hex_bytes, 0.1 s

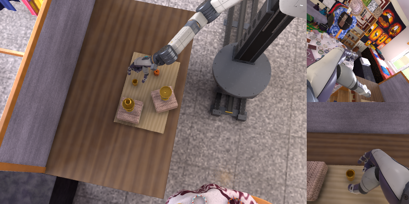R -64 1338 500, -28 84 -47, -86 0 51, 44, tips 15 6 124, 15 87 125, 6 43 74, -10 40 66, -22 39 60. L 621 857 243, -98 20 -6, -6 2 100, 96, tips 15 12 123, 21 -106 124, 4 -106 125, -13 -107 122, -28 -104 102. Camera 1409, 2 96 26, 100 -2 0

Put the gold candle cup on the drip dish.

8037FD858800800800B8D8008188008007ED800800800800800800800800800800800800800800800800000800800800800800800800800800800800800800800800
